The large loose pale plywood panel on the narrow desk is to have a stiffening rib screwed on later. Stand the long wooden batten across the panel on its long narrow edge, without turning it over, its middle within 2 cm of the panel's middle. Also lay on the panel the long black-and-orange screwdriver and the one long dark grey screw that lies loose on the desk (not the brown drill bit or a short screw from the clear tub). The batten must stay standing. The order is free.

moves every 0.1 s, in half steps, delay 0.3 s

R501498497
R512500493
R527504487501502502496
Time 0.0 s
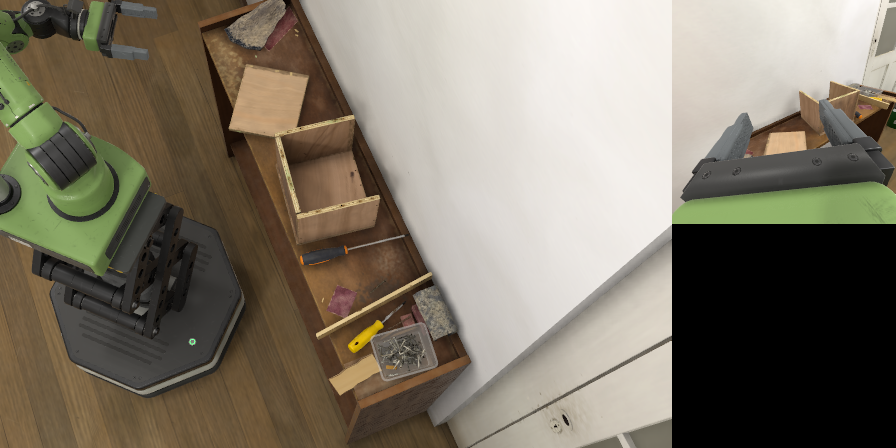C570 R415878492599507491491497400094e332830469

R549510477502504503500
R572514469501504506496
R590518459501504506500
R597520453501506506496
R602522448502506508500
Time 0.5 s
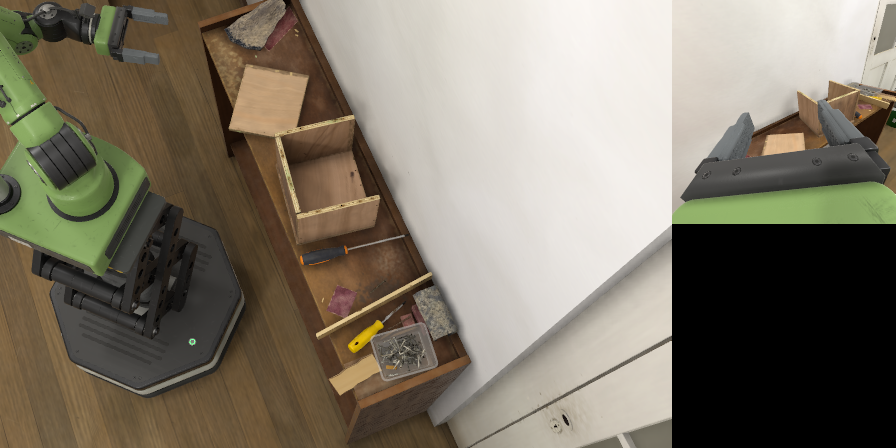C570 R425880488599509489489497401086e338829473

R601524444502504508497
R601524439502504508500
R598522437502504508496
R595522431504502507500
R593522428504500507496
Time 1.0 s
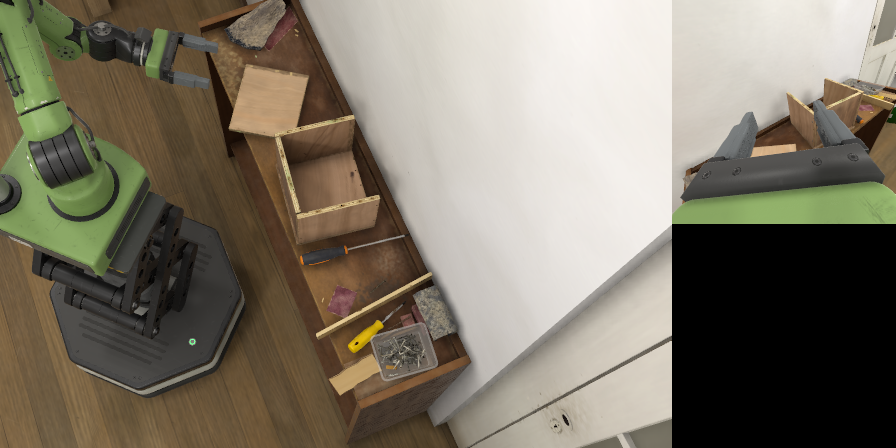C570 R452887475597516484484497401079e358831484

R591520424502500508500
R588520419501500506496
R583518415503498505500
R577518412503496505496
R572518407503494505500
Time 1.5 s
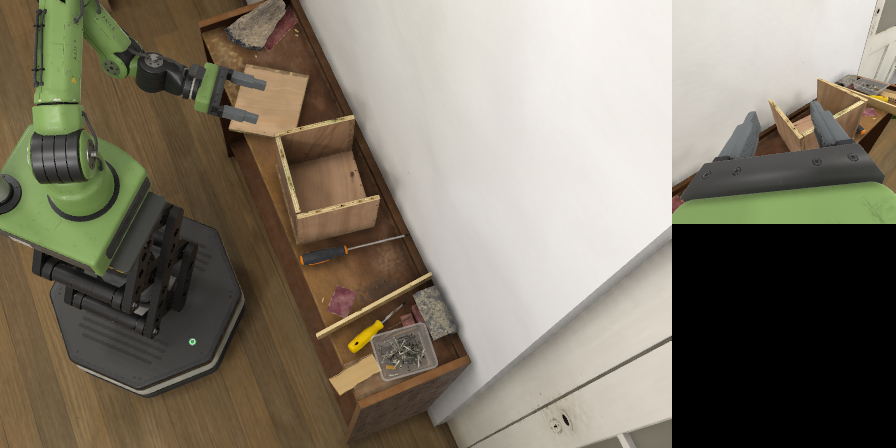C570 R478893455596522483483498402067e386838491

R565516402503492505497
R558514399503492505500
R552514396505490504496
R544516393506488506500
R536520395507488508500e578616438
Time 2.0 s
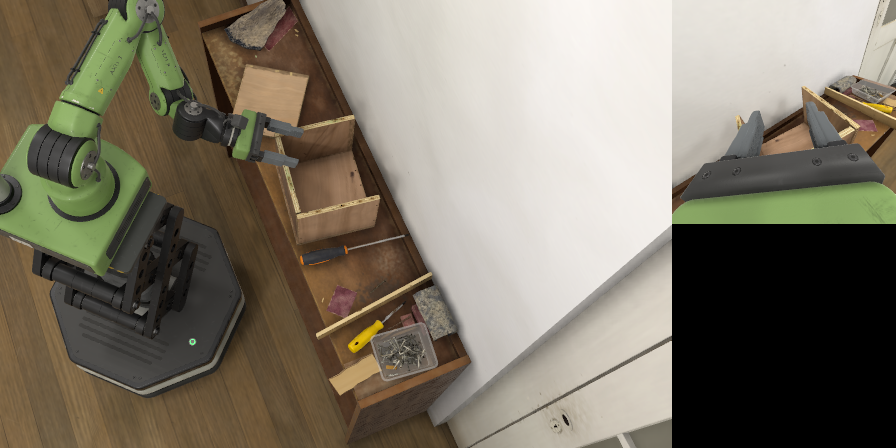C570 R496898430595527488487501401060e419851484

R531526398508486510496e579584420
R524534402510482510500e590552390
R513554408513480516500e583544374
R503578423517476518500e563554371
R495594446520476519500
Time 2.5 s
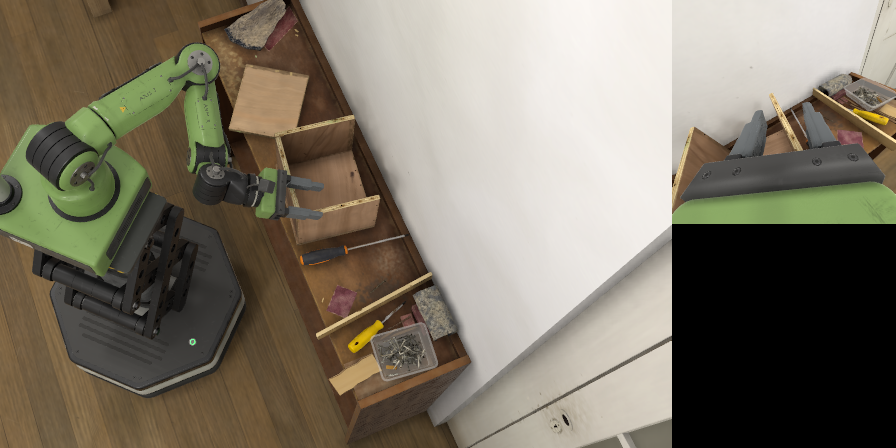C570 R506905403594535502499508400052e444875463

R487598468521476521500
R481590486518480520497
R480576493515484515497
R485556497512488509497
R488538500509492509497
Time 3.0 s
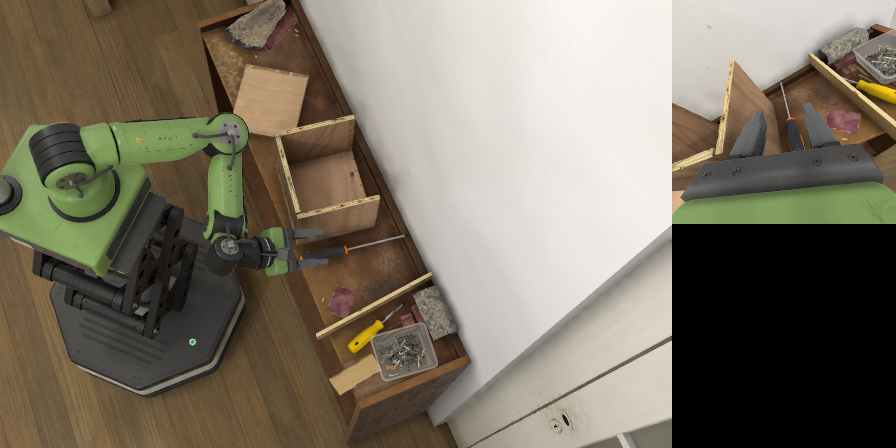C570 R505930390583549529517526405052e454891435

R493520499506494506500
hold
R497500499
R498498501
hold
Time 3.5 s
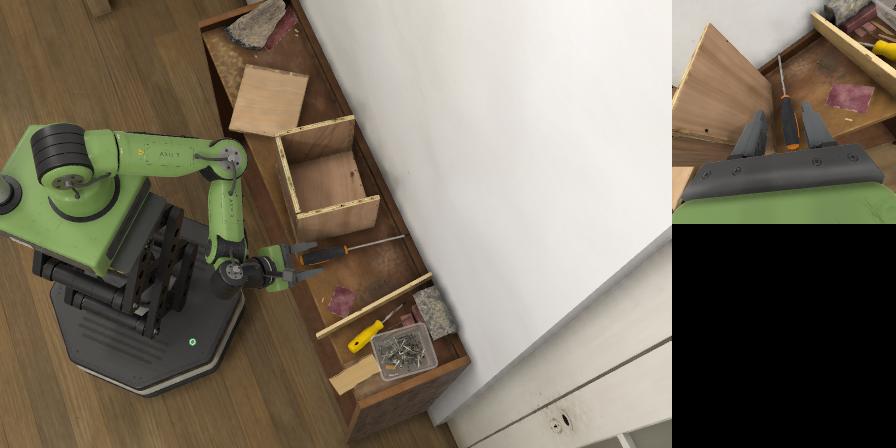C570 R503940389577551538522535409049e453898428

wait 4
R497496499
hold
hold
R500496500
hold
R498500501
R500510509
R505524518
R508534523
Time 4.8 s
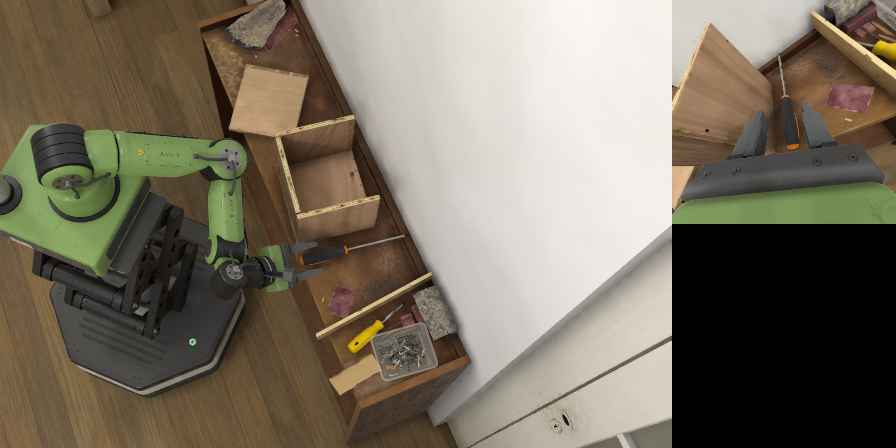C570 R503939389577551538522535409049e453898428

R507540521500502500500
R509540516
R509536511
R506528506
R504520503
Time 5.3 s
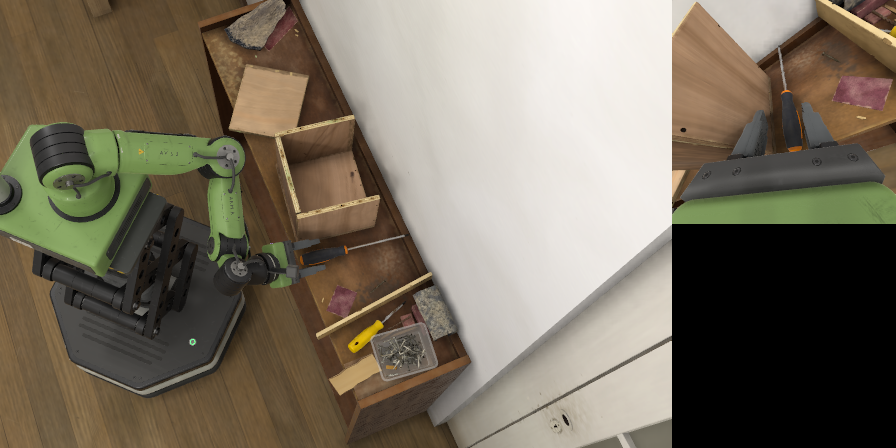C570 R505948394577551538522535409049e450902432

R501512502
hold
hold
R500498500500500500460
R500498500500500500460
